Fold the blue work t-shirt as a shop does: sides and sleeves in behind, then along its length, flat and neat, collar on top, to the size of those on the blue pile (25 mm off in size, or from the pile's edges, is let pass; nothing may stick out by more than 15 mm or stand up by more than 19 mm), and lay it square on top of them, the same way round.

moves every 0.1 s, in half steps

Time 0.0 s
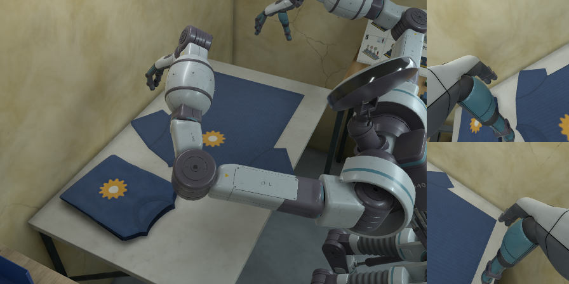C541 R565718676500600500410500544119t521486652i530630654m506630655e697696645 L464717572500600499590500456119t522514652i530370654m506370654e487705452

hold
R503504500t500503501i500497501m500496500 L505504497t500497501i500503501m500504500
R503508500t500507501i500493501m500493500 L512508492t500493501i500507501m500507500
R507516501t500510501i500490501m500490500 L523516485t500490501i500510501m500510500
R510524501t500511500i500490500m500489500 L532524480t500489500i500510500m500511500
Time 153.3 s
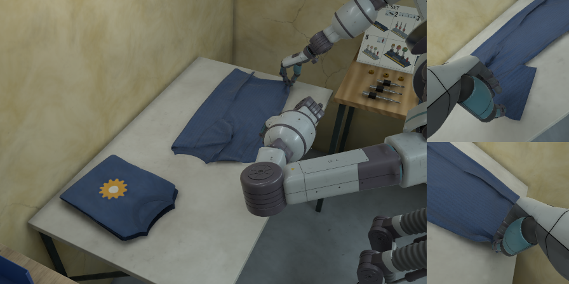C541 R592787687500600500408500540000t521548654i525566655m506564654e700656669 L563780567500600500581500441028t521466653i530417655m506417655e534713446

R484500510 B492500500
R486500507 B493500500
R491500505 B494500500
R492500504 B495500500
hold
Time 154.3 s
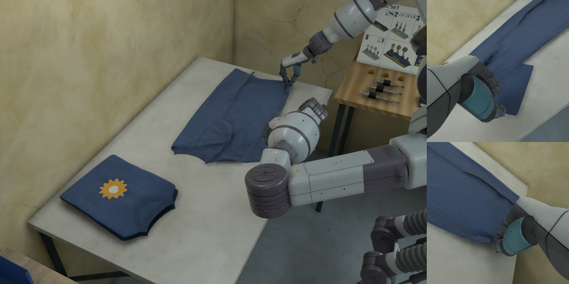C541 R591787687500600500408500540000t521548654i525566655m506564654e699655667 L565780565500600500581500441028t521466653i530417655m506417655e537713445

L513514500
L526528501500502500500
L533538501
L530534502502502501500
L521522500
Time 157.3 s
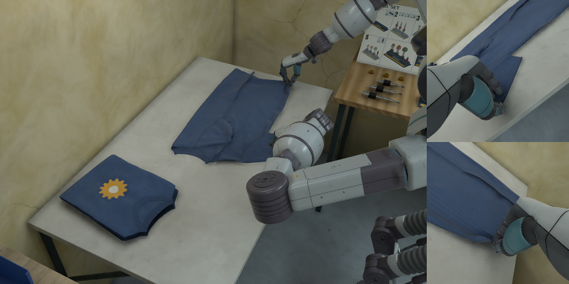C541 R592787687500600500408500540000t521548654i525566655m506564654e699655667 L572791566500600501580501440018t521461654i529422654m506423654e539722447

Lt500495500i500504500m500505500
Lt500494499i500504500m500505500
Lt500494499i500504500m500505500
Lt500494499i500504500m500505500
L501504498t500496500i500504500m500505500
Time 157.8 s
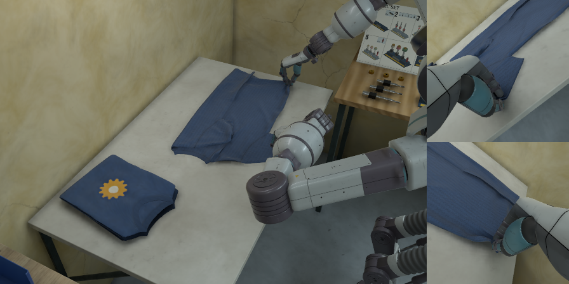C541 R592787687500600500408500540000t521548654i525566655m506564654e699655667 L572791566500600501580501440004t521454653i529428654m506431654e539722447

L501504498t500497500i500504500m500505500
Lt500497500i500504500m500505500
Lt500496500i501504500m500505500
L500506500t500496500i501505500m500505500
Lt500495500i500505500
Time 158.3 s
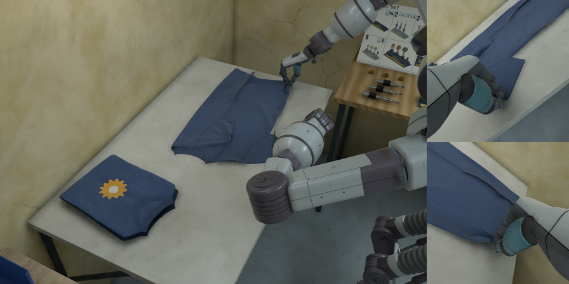C541 R592787687500600500408500540000t521548654i525566655m506564654e699655667 L572791566500600501580501440000t521452654i530433655m506437655e539722447

L501506498t500498499i500506499
L501506498t501491497
Lt502479493i499512495m501507497
Lt503468488i499518492m501510495
Lt504466486i498520491m501510494
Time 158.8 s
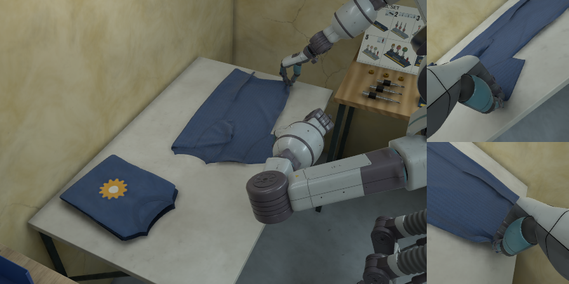C541 R592787687500600500408500540000t521548654i525566655m506564654e699655667 L572791566500600501580501440000t521451654i531435655m506439655e539722447

hold
L500504500i494518492
Li491513494
L500504500
Lt504477489i492513493
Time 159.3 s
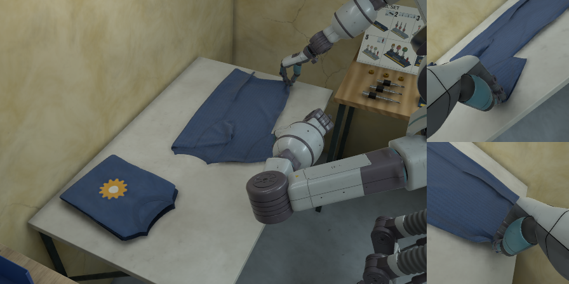C541 R592787687500600500408500540000t521548654i525566655m506564654e699655667 L572791566500600501580500440000t519441651i534439654m505441653e539722447

Li497518491
L498506499t507479490
hold
Li493515493
Li493510495
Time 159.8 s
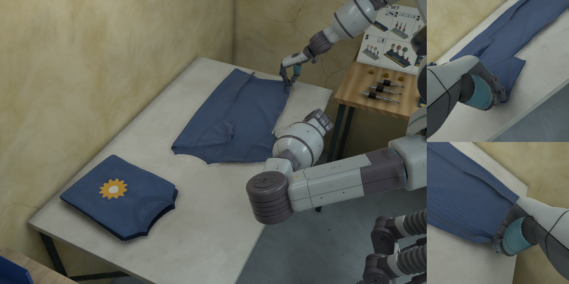C541 R592787687500600500408500540000t521548654i525566655m506564654e699655667 L572792566500600500580500440000t521436649i535443652m505439654e539722447

hold
Li495512494
Li497515493
Lt506484492
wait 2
L498496499
L498488499
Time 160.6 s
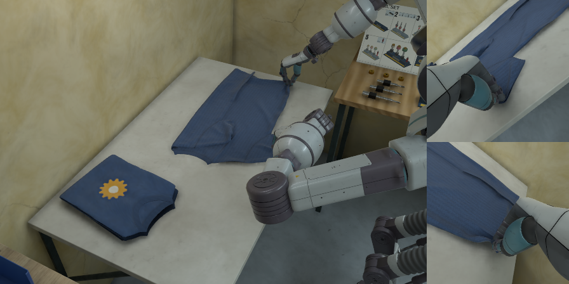C541 R592787687500600500408500540000t521548654i525566655m506564654e699655667 L572791566500600500580500440000t518435649i531440654m504437654e539722447

L497482500498500499500
L497478500
L497476500
L500478500
L500488500
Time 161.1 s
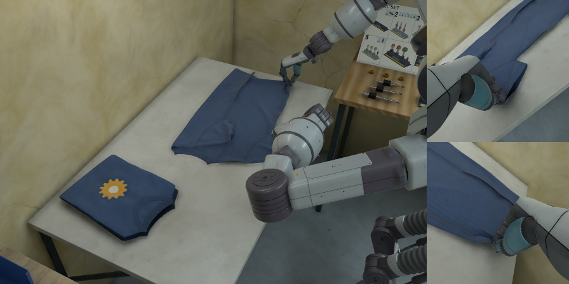C541 R592787687500600500408500540000t521548654i525566655m506564654e699655667 L571786566500600500580500440000t518435649i531440654m504437654e538720447

hold
L500500500
hold
hold
R504506498
R507512498
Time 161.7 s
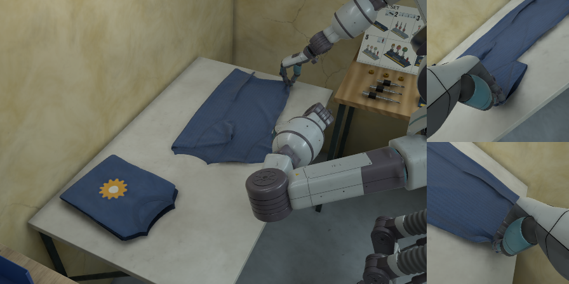C541 R592787686500600500408500540000t521548654i525566655m506564654e700655667 L572786566500600500580499440000t518435649i531440654m504437654e538720447

R511518496
R508516496500498500500
R505512497
hold
hold
hold
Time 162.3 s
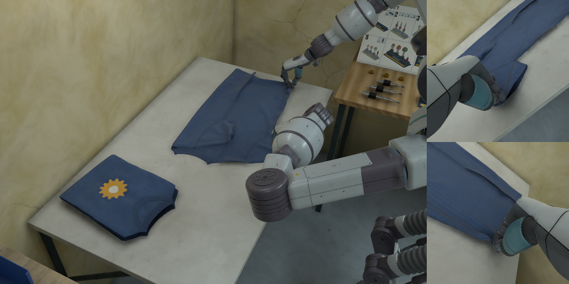C541 R593790686500600500408500539000t521548654i525566655m506564654e702658668 L572786566500600500580499440000t518435649i531440654m504437654e538720447

hold
R503500500t504528488i504482492m500494496
R507500498t502508495i504498497m500507499
R508500496t500485499i502516500m500516500
R507500495t498476500i500520500m500520500
R505500497t499474501i500521500m500517500
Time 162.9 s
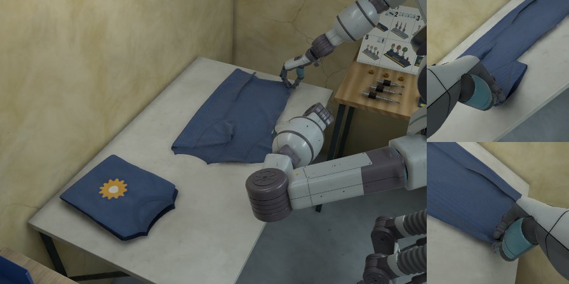C541 R595790685500600500408500539020t522538653i529578655m506578654e703659668 L572786566500600500580499440000t518435649i531440654m504437654e538720447

R505502497t500486501i501513500m500513501
R507502498t500496500m500507501
R508500496t500501500
R508500496
R505500497
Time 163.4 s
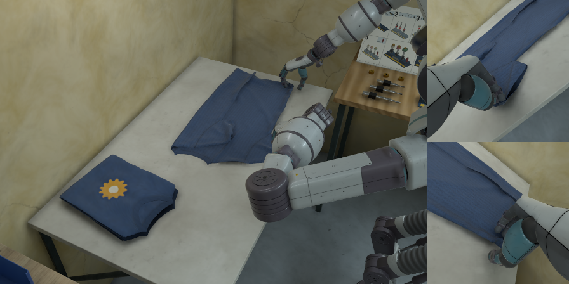C541 R596790685500600500408500539045t521525653i530591655m506591655e706659668 L572786566500600500580499440000t518435649i531440654m504437654e538720447

R505500497
R505500497
R508502496
R508502496
hold
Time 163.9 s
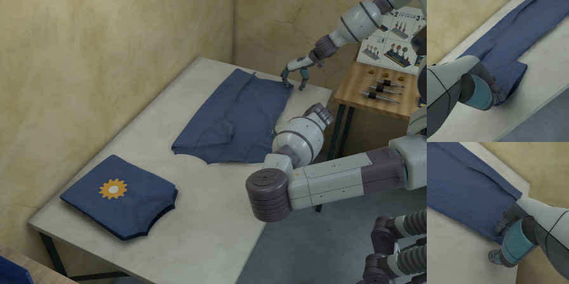C541 R598790684500600500408500539045t521525653i530591655m506591655e708660668 L572786566500600500580499440000t518435649i531440654m504437654e538720447

hold
hold
R500490500t500498500i500501500m500501500
R501480498t500495500i500505500m500505500
R501464498t500492500i500508500m500508500
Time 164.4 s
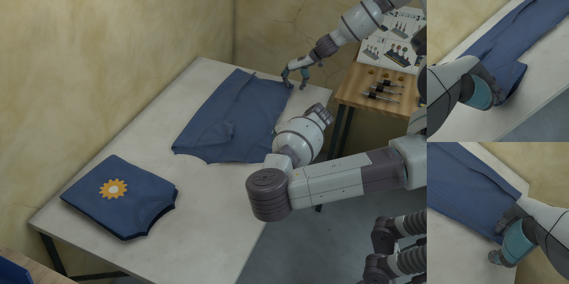C541 R598789684500600500408500539048t521524653i530592655m506592655e708658668 L572786566500600500580499440000t518435649i531440654m504437654e538720447

R504456495t500490500i500510500m500510500
R505450491t500489500i500511500m500511500
R509450486t500488500i500511500m500511500
R514450480500498500500t500488500i500511500m500511500
R522454474t500488500i500511500m500511500
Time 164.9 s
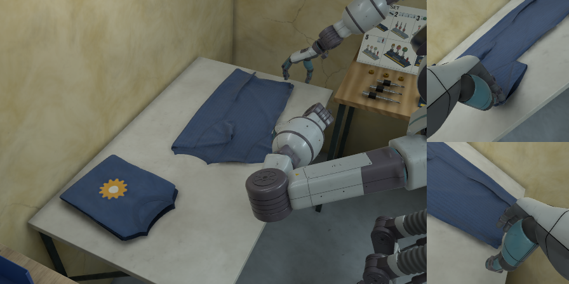C541 R600777681499600500408499539081t521507653i530609655m506609655e712648664 L572786566501600500580499440000t518435649i531440654m504437654e538720447

R531460463498496499500t500488500i500511500m500511500e526454478
R538464458t500488500i500511500m500511500e532458477
R537470456t500489500i500511500m500511500e537470481
R535478459500498500500t500490499m500511500e538482485
R528488466i500506499e530488489
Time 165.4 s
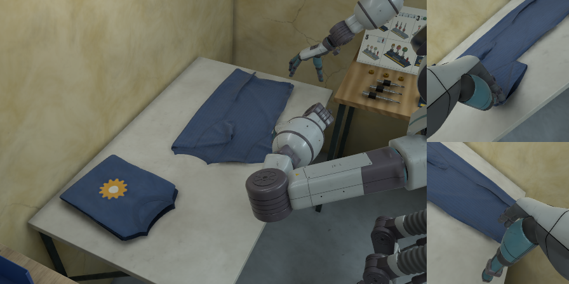C541 R608768671499600500407499537117t521489653i530627654m506626655e722641660 L572785566500600500580500440000t518435649i531440654m504437654e538719447

R522494477e521492491
R512498486e509494495
Re500494497
Re496496499
Re496496499
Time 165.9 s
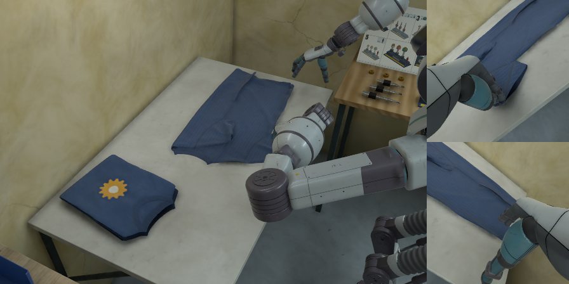C541 R611768668499600500407499536119t521486652i530630653m506630655e725641659 L572786566500600500580499440000t518435649i531440654m504437654e538720447

Re497498500
Re497498500
Re500500500
Re506508502
Re516520506
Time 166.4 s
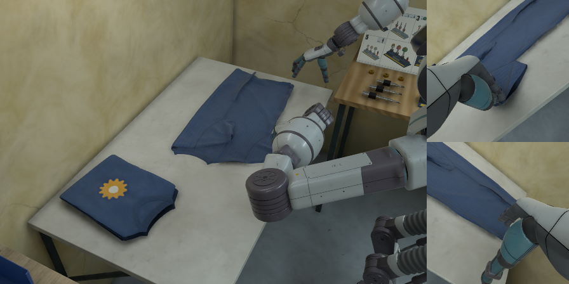C541 R611768668500600500407500536119t521486652i530630653m506630655e725641659 L572786566500600500580499440000t518435649i531440654m504437654e538720447

Re529536509
Re535548511
Re539556512
Re541560511
Re541566511
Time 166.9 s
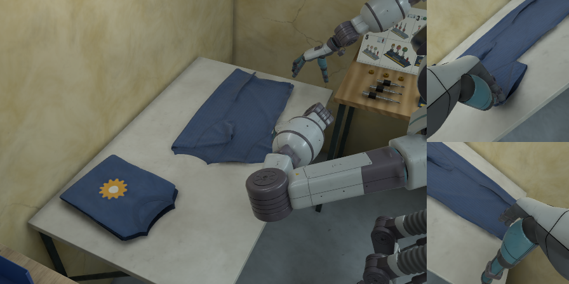C541 R611767668499600500407500536119t521486652i530630653m506630655e734652662 L572786566500600500580500440000t518435649i531440654m504437654e538719447

Re539570509
Re538572508
Re535574506
Re533574504
R500500500e527568502
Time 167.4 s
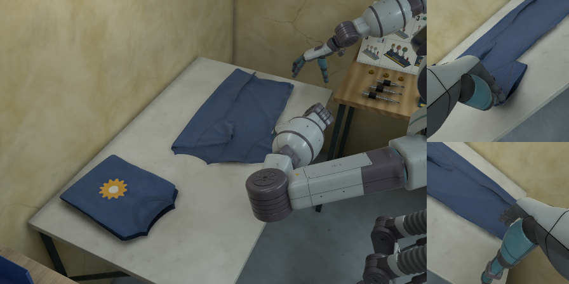C541 R611768668500600500407500536119t521486652i530630653m506630655e743670663 L572786566501600500580499440000t518435649i531440654m504437654e538720447

Re523564501
Re518560500
Re514548499
Re511538499
hold
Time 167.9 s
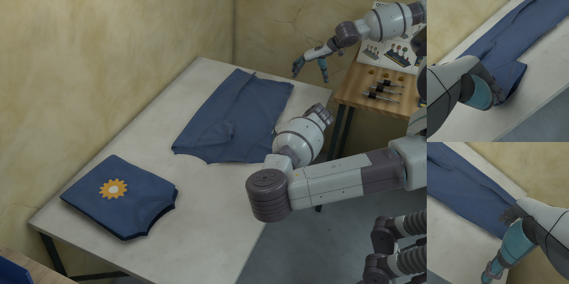C541 R611768668499600500407500536119t521486652i530630653m506630655e747683663 L572786565501600500580499440000t518435649i531440654m504437655e538720447

Re506522500
Le500502500
Re503524500
R503508500500500497500
hold
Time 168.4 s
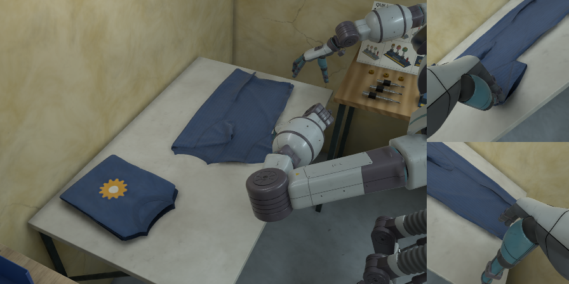C541 R611767668499600500407499536119t521486652i530630653m506630655e748687663 L571785566500600500580500440000t518435649i531440654m504437655e538719447

hold
Re502508501
hold
hold
Re503506500 Le500498500
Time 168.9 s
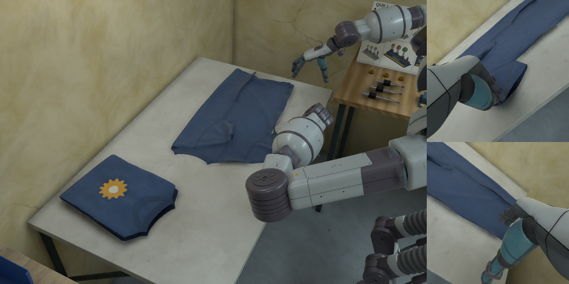C541 R611767668500600500407500536119t521486652i530630653m506630655e748689663 L572786566500600500580500440000t518435649i531440654m504437655e538720447

hold
R498500499
hold
hold
hold
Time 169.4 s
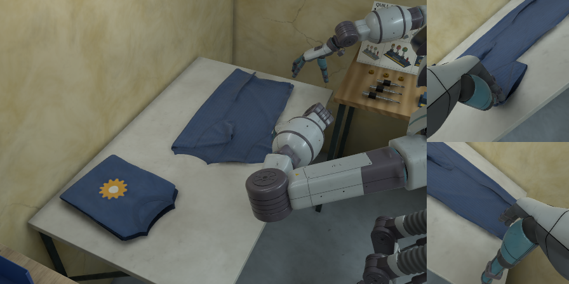C541 R611768668500600500407500536119t521486652i530630653m506630655e749690663 L572786566500600500580499440000t518435649i531440654m504437655e538720447

R489494501500496500500
R476488501502492501500
R459482499503486503500
R446478499503482503500
R430472496503478503500
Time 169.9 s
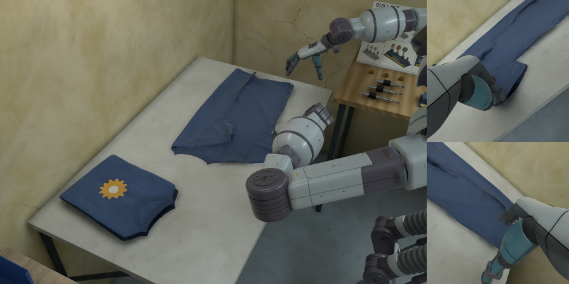C541 R602764668499600501403498526119t521486652i530630653m506630655e744696665 L572786566500600500580500440000t518435649i531440654m504437655e538720447

R420470496505474504500
R416468492503472505500
R417472490503472505500
R418474489505474504500e419554510
R418478486505474504500
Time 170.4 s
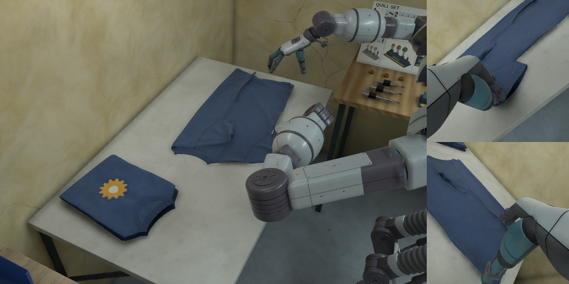C541 R582757666495600504400495503119t521486652i530630653m506630655e726713668 L572786566500600500580500440000t518435649i531440654m504437655e538720447

R419478484506472505500
R422484481505472504500
R425486481505472504500
R424488478503472505500
R426492477505472507500
